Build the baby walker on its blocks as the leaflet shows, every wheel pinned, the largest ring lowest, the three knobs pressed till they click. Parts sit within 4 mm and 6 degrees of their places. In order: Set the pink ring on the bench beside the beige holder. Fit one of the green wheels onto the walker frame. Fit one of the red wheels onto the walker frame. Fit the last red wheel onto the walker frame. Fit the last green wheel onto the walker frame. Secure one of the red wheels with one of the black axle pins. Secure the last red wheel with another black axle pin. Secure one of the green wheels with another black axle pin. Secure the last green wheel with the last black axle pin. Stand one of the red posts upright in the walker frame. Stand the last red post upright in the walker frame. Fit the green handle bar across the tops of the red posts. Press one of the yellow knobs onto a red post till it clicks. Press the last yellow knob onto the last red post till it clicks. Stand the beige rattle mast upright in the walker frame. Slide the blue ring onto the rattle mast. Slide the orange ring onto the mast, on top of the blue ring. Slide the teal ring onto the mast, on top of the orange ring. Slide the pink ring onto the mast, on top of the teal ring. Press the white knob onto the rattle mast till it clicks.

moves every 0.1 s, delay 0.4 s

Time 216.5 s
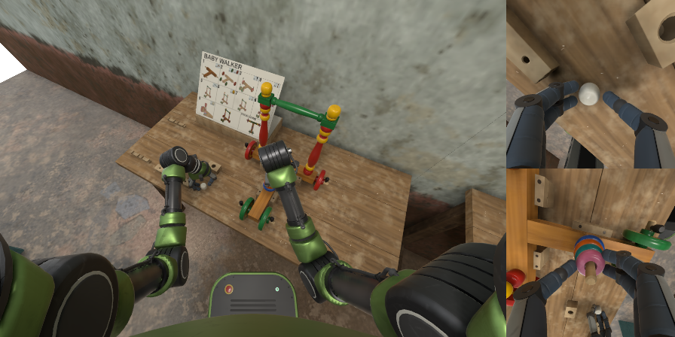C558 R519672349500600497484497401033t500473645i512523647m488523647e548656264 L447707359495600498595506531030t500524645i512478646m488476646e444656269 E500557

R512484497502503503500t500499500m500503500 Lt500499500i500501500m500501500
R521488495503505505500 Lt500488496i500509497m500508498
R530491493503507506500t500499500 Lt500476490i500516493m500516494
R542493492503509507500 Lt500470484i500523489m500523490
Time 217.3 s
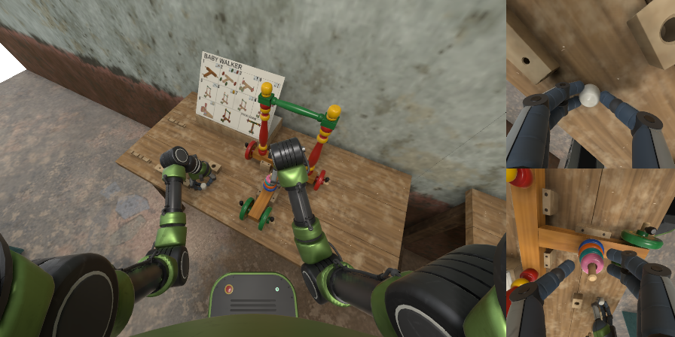C558 R527665348492600501477499403043t500469645i512530647m488530647e552657261 L447707359494600498595506531019t500518644i512483647m488481646e444656269 E500557

R548494493498512506500 L515465497
R538495494498510505500 L525461496
R528495495497507503500 L535460495
R516496497498504502500 L543459493500500501500
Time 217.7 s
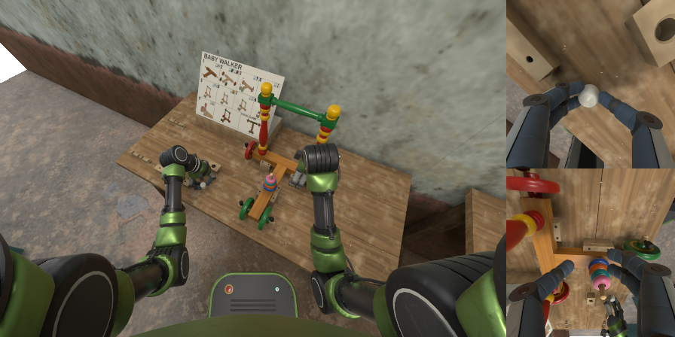C558 R546663345482598505462498407044t500469645i512530647m488530647e556658256 L447702359494600498595506531017t500517643i512484646m488481646e444656270 E500557

L547460492
L549462491500499501500
L550463491499499501500
L551465490
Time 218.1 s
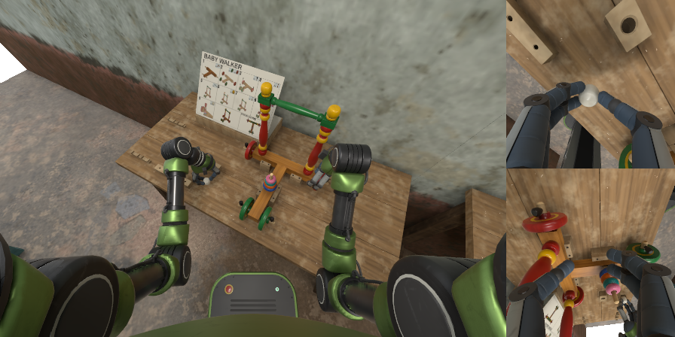C558 R559661343477597505452493413044t500469645i512530647m488530647e558658257 L456689358493600498595507531017t500517643i512485646m488481646e446655270 E500557

L553467491499499501500
L554470491
L555471492499498501500
L555472492
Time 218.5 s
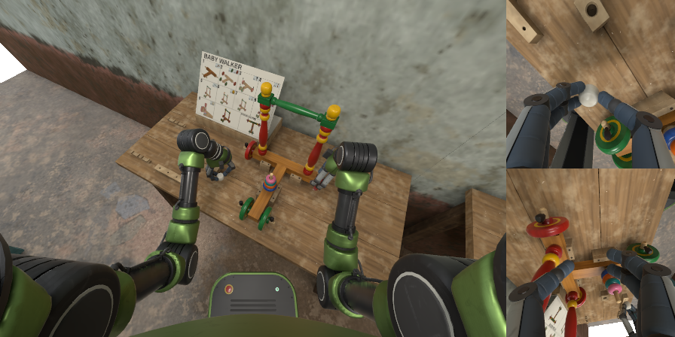C558 R560661343476597504451492413044t500469645i512530647m488530647e558658257 L474675355491600498594509532017t500517643i512485646m488481646e451654274 E500557

L556474492499498501500
L553478493
L549482493499498501500
L540489495
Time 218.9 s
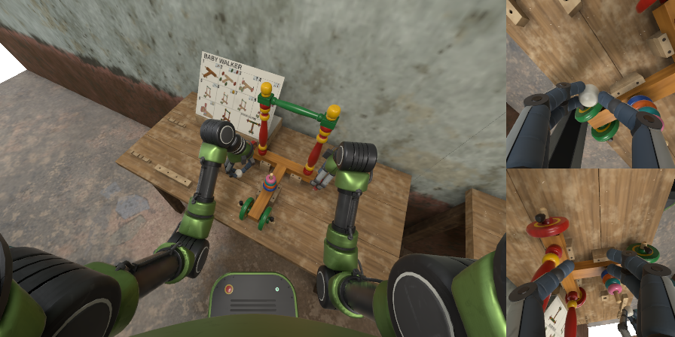C558 R560661343476597504451492413044t500469645i512530647m488530647e558658257 L493664352490599497594511533017t500517643i512485646m488481646e459651279 E500557

L530495495
L519501497t500475488m500525488
L511505498500500500500
L505505499
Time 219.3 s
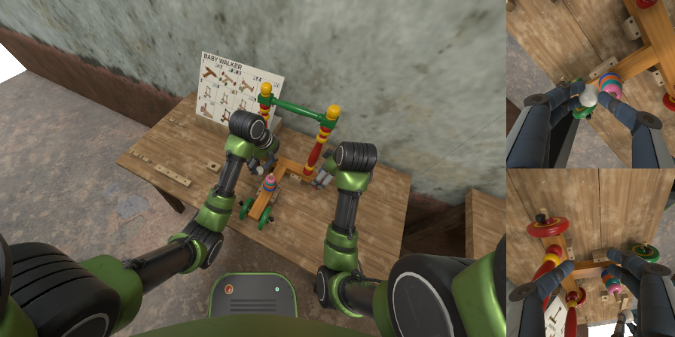C558 R560661343476597504451492413044t500469645i512530647m488530647e558658257 L512657350488599496593512535017t500517643i512485646m488481646e469647284 E500557

hold
hold
hold
hold
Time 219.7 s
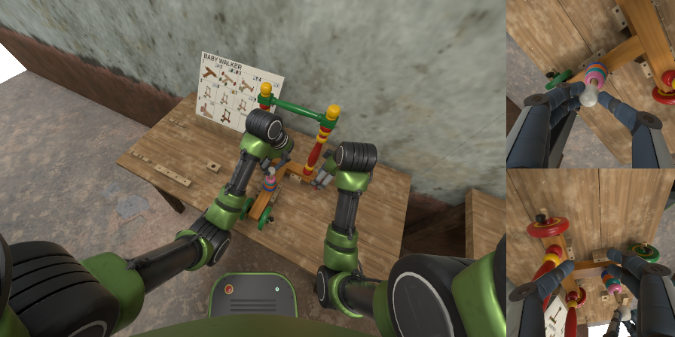C558 R560661343476597504451492413044t500469645i512530647m488530647e558658257 L519658350488599495593513536017t500517643i512485646m488482646e471647284 E500557

hold
hold
R498499499 L498500499
hold
L498499499
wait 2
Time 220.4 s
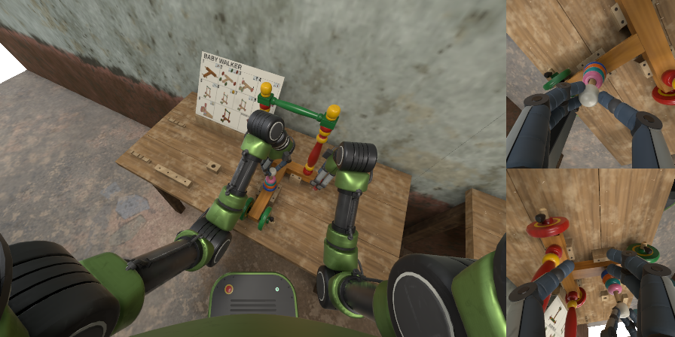C558 R560661343476597504451492413044t500469645i512530647m488530647e558658257 L519658350488599495593513535017t500517643i512485646m488482646e471647284 E500557

hold
L499500499502500500500
L499500499503500499500
L499501499504500499500
L499500499504499499500
L499503499
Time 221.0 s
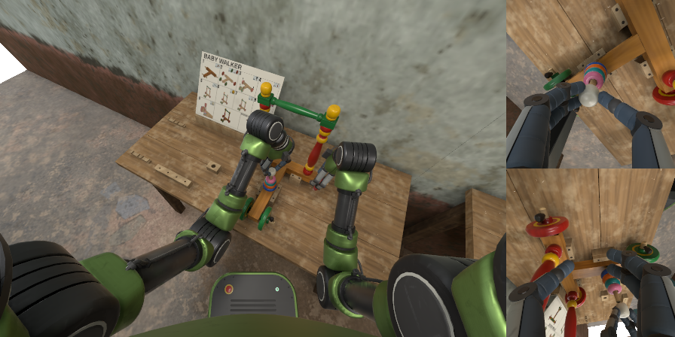C558 R560661343476597504451492413044t500469645i512530647m488530647e558658257 L519658350488599495593513536017t500517643i512485646m488482646e471647284 E500557

L499506499
L500509499501500500500t500476489i500524488m500526488
L499509499
L499507499
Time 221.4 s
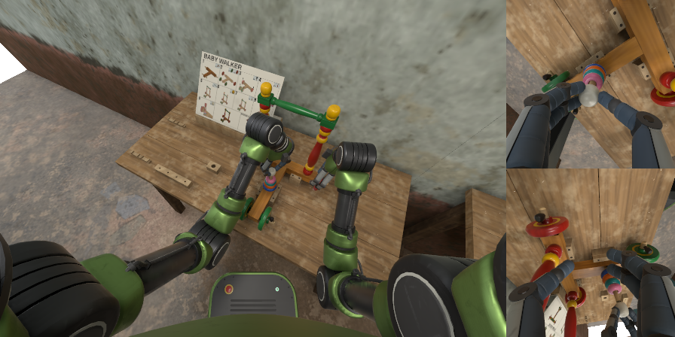C558 R560661343476597504451492413044t500469645i512530647m488530647e558658257 L519658350489599500593510536017t500517643i512485646m488482646e470648282 E500557

L499505499
L499505499
L499507499
L499510499
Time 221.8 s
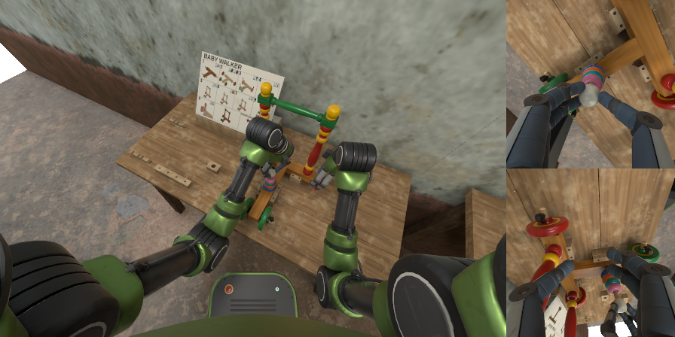C558 R560661343476597504451492413044t500469645i512530647m488530647e558658257 L519662350489599501592510537017t500518644i512485646m488482646e469649280 E500557

L499512499
L499512499
L499511499t500473487i500522490m500523491
L499506499
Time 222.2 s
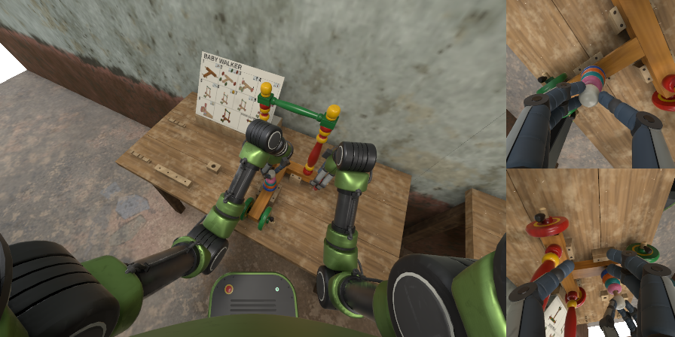C558 R560661343476597504451492413044t500469645i512530647m488530647e558658257 L519663350489599501592510537017t500518644i512485646m488482646e469649280 E500557

L498501499
L498496499
L498492498
L499492498
